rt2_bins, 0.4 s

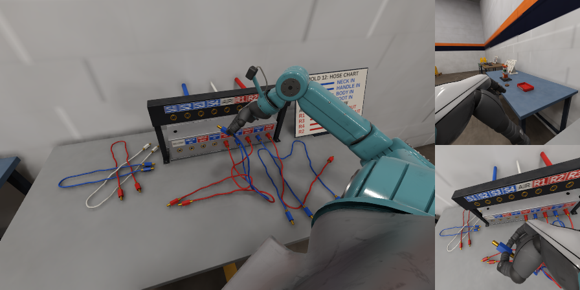R 404 -360 1107, 18 79 -59, 61 -56 -56, 4, tips 18 33 106, 18 59 108, 7 45 62. L 394 476 1064, 68 -21 -70, -52 -82 -25, 72, tips 15 12 123, 16 -106 124, 6 -44 74. Base. Head -42 42. Camera 106 -56 1449, 55 -50 -67, -67 -74 0

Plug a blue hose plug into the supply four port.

0 143 117 127 141 156 78 255 128 128 128 128 128 128 128 128 128 128 128 128 128 128 128 64 128 128 128 128 128 128 128 128 128 128 128 128 128 128
